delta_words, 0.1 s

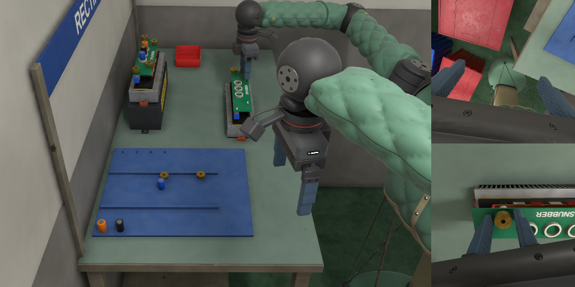R 114 757 1387, 0 100 0, 23 0 -97, 32. L 134 508 560, 0 100 0, -21 0 98, 110. Base. Camera 876, 1 61 79, 100 -2 0

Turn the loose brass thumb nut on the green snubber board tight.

R right 0 ccw 28 L right 0 tipaway 0 B500500500
